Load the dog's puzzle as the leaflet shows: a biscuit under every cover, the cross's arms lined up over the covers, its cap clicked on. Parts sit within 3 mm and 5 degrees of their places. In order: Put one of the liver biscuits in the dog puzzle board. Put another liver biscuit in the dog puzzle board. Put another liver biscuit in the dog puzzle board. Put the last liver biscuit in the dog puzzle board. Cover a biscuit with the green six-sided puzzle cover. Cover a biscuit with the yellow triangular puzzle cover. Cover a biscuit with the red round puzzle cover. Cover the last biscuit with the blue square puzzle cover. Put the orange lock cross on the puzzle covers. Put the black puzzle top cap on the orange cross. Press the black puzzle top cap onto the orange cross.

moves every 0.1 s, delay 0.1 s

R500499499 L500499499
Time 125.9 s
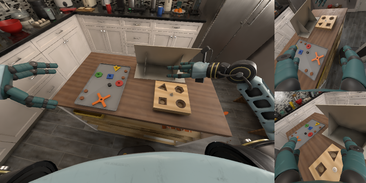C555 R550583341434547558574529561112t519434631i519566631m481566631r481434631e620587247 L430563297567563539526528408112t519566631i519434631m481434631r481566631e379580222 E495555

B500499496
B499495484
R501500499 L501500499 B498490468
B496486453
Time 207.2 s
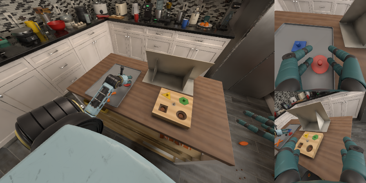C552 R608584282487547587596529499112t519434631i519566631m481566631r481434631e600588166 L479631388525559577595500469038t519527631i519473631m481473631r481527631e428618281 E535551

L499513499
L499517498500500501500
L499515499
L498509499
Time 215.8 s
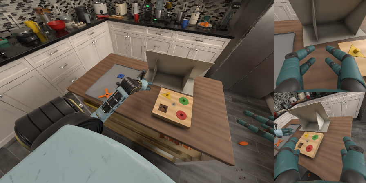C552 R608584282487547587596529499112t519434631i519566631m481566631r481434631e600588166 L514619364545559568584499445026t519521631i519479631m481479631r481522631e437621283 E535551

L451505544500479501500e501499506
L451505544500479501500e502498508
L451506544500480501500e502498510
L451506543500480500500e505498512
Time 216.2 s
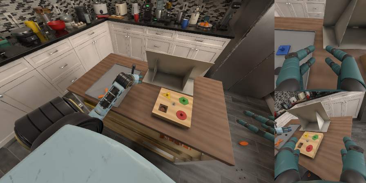C552 R608584282487547587596529499112t519434631i519566631m481566631r481434631e600588166 L497621380527559576594500467026t519521631i519479631m481479631r481522631e436620285 E535551

L451506543501480500500e507498514
L451506543501479501500e508497516
L451506543501479501500e509496519
L452506543500480501500e510495522
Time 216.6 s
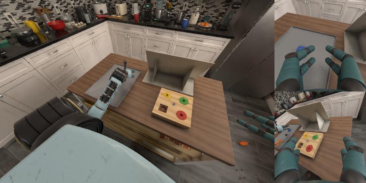C552 R608584282487547587596529499112t519434631i519566631m481566631r481434631e600588165 L480623395508559580599500490026t519521631i519479631m481479631r481522631e438619289 E535551

L455508540500481500500e510494521
L460511535500483500500e509494519
L471515524501488500500
L483517513501493500500
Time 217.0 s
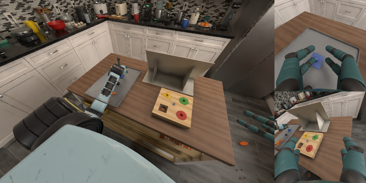C552 R608584282487547587596529499112t519434631i519566631m481566631r481434631e600588165 L464626409491559580599499512026t519521631i519479631m481479631r481522631e441617297 E535551

L492512505
L497506501
hold
hold
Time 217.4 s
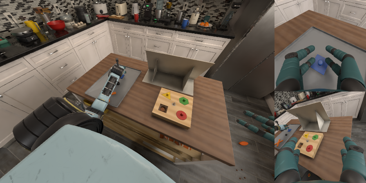C552 R608584282487547587596529499112t519434631i519566631m481566631r481434631e600588165 L462630411488559580599499516026t519521631i519479631m481479631r481522631e442617298 E535551

hold
L499506499500500501500
L500513499
L500517499
L500515499
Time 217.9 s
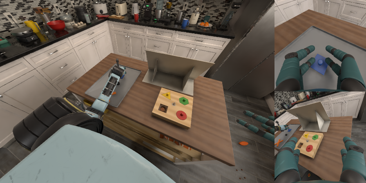C552 R608584282487547587596529499112t519434631i519566631m481566631r481434631e600588165 L462632411487559580599500516026t519521631i519479631m481479631r481522631e443617297 E535551

L499509499
hold
L499501499
hold
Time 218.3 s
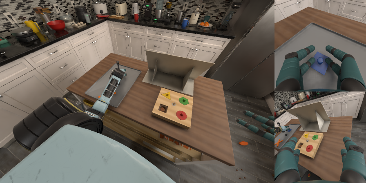C552 R608584282487547587596529499112t519434631i519566631m481566631r481434631e600588165 L462636411487559580599500516026t519521631i519479631m481479631r481522631e443618296 E535551

hold
Lm500509500r500491500
hold
hold
hold
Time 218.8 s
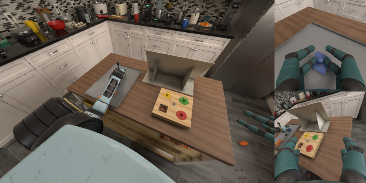C552 R608584282487547587596529499112t519434631i519566631m481566631r481434631e600588165 L462636411487559580599500516026t519521631i519479631m481485631r481515631e443618296 E535551

Lm500504500r500495500
Lm500506499r500493499
Lm500508498r500491498
Lm500509497r500490497
Lm500511496r500489496
Lm500511495r500489495
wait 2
L500487499
L502475497500501500500
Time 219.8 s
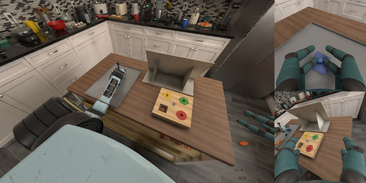C552 R608584282487547587596529499112t519434631i519566631m481566631r481434631e600588165 L462636411487559580599501516026t519521631i519479631m481486631r481513632e443618296 E535551

L511468487500506500500e492498500
L521470476500513500500
L529478466500518500500
L534485461500522500500
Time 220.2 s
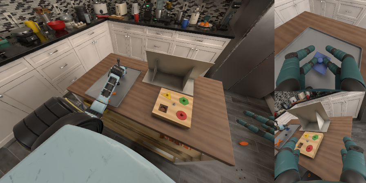C552 R608584282487547587596529499112t519434631i519566631m481566631r481434631e600588165 L466626406494559581600501507026t519521631i519479631m481486631r481513631e441618295 E535551

L537491459500523500500e480502480
L539493458500524499500e479500482
L539493458499524499500e480498484
L538493458499524499500e482497487
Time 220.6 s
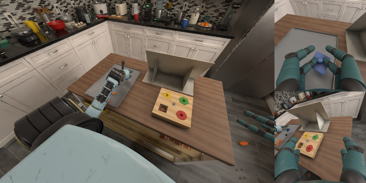C552 R608584282487547587596529499112t519434631i519566631m481566631r481434631e600588165 L480623392516558580598501480026t519521631i519479631m481486631r481513631e435618289 E535551

L538493458500524500500e483496489
L538495457500524500500e484496492
L538495457500524500500e485495494
L538496457499524499500
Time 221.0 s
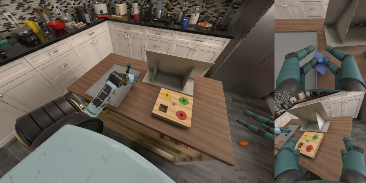C552 R608584282487547587596529499112t519434631i519566631m481566631r481434631e600588166 L494621378537559572588501453026t519521631i519479631m481486631r481513631e429618284 E535551

L538496458499524499500
L538497458499524499500
L539497458499524500500
L538498457500524500500
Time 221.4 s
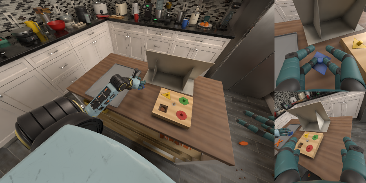C552 R608584282487547587596529499112t519434631i519566631m481566631r481434631e600588166 L508619363556559558572501431026t519521631i519479631m481486631r481513631e425616283 E535551

L538499457500525499500e495495511
L538500457500525499500e498495514
L538500458499525499500e502496516
L538501458499524500500e507498516
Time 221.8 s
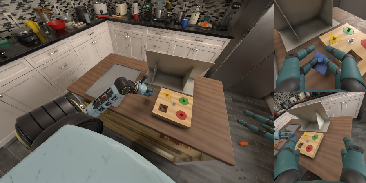C552 R608584282487547587596529499112t519434631i519566631m481566631r481434631e601588166 L522619348570559540549501413026t519521631i519479631m481486631r481513631e424615286 E535551

L538501458499524500500
L537502458499524500500
L535504460499523499500
L532506464500521499500
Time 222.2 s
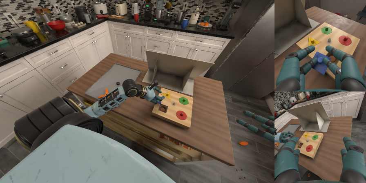C552 R608584282487547587596529498112t519434631i519566631m481566631r481434631e600588166 L536620333578560519523500403026t519521631i519479631m481486631r481513631e428615292 E535551

L523511474500515499500
L513514484500509499500
L505512492
hold
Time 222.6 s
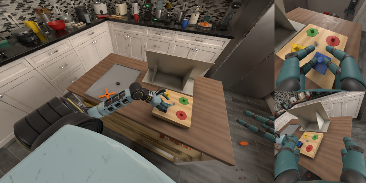C552 R608584282487547587596529499112t519434631i519566631m481566631r481434631e600588165 L544624324581559506507500400026t519521631i519479631m481486631r481513631e432616294 E535551

hold
hold
hold
L498506500499501500500
L498512500
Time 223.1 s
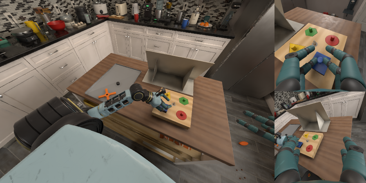C552 R608584282487547587596529499112t519434631i519566631m481566631r481434631e600588166 L544625324581559505506500400026t519521631i519479631m481486631r481513631e432616294 E535551

L498514499500502500500
L498512499500501500500
L498507499
hold
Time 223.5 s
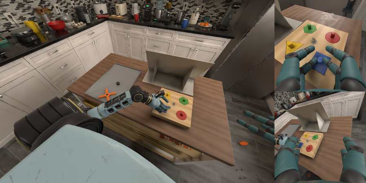C552 R608584282487547587596529499112t519434631i519566631m481566631r481434631e600588165 L544630324581559503504499400026t519521631i519479631m481486631r481513631e431616293 E535551

hold
Lm500501500r500499500
L499499500r500499500
Lt500501500i500499500m500499500r500501500
L499497500t500504500i500496500m500497500r500503500
L499487500t500506500i500494500m500495499r500505499
L497476503500499500500t500511500i500489500m500483499r500518499
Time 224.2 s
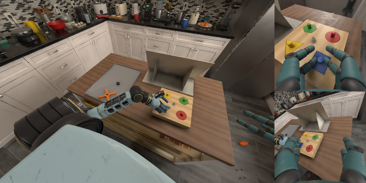C552 R608584282487547587596529499112t519434631i519566631m481566631r481434631e600588166 L544630324581559503504499400028t519522631i519478631m481484632r481515632e431616293 E535551

L485471513500496500500t500507500i500493500m500485499r500515499
L472474525500492501500m500489500
L460483536500489501500
L454491542500488500500
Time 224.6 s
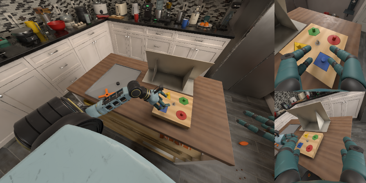C552 R608584282487547587596529499112t519434631i519566631m481566631r481434631e600588166 L540621328580559507509499400045t519531631i519470631m481470631r481530631e429614295 E535551

L452497544500487500500
L451499544501486500500
L450500542501485501500
L447500540500484501500
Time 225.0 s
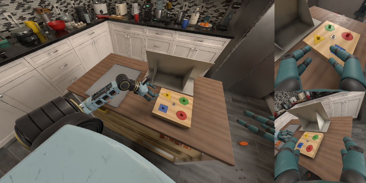C552 R608584282487547587596529499112t519434631i519566631m481566631r481434631e600588165 L524619343578559519524499403046t519531631i519469631m481469631r481531631e419609293 E535551

L444501535500483501500
L440503530500482501500
L438504523500481501500
L436505517500479502500
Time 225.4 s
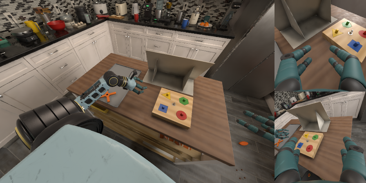C552 R608584282487547587596529499112t519434631i519566631m481566631r481434631e600588165 L505619356573560533542499409046t519531631i519469631m481469631r481531631e411606286 E535551

L435506510500478502500
L434508504500477502500
L434509499500477501500
L434509495500477501500
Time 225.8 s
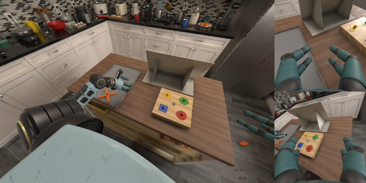C552 R608584282487547587596529499112t519434631i519566631m481566631r481434631e601588166 L482621361562561550563499422046t519531631i519469631m481469631r481531631e407605271 E535551

L434509492500477501500
L435510491500477501500
L439512492500479501500
L446515493499481501500
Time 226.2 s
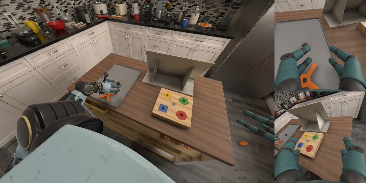C552 R608584282487547587596529499112t519434631i519566631m481566631r481434631e601588166 L459624359546561564581499442046t519531631i519469631m481469631r481531631e409604253 E535551

L461518495499487501500
L477519496499492501500
L490514498500496501500
hold
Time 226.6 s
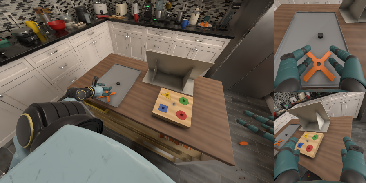C552 R608584282487547587596529499112t519434631i519566631m481566631r481434631e601588166 L444629358534562571590499457046t519531631i519469631m481469631r481531631e412603244 E535551

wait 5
L500500500
hold
hold
L500510500
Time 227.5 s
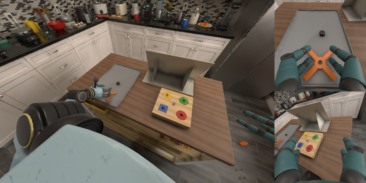C552 R608584282487547587596529499112t519434631i519566631m481566631r481434631e601588166 L444631357533562571591500458046t519531631i519469631m481469631r481531631e413604243 E535551

L500519501
L500524501500500499500
L499521500
L499514499
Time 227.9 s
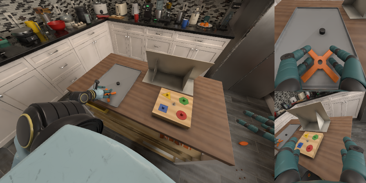C552 R608584282487547587596529499112t519434631i519566631m481566631r481434631e601588166 L444636358533562571591500458046t519531631i519469631m481469631r481531631e414605243 E535551

hold
hold
hold
Lt500495500i500505500m500505500r500495500
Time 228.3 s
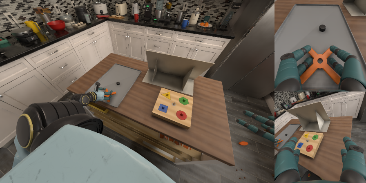C552 R608584282487547587596529499112t519434631i519566631m481566631r481434631e601588166 L444640358533562572591500458046t519531631i519469631m481469631r481531631e415605243 E535551

hold
Lt500495500i500505500m500505500
Lt500496500i500504500m500505500r500495500
Lt500497499i500504499m500505499
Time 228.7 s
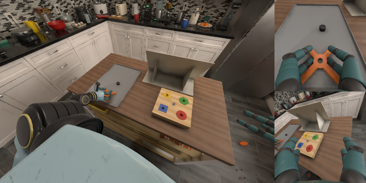C552 R608584282487547587596529499112t519434631i519566631m481566631r481434631e601588166 L444640358533562571591500458037t519526631i519474631m481472631r481527631e415605243 E535551

Lt500493498i500511497m500512497r500490498
Lt500489497i500517495m500518494r500483495
Lt500490497i500516495m500519494r500482494
L500494500t500504502i500494502m500501500r500499500
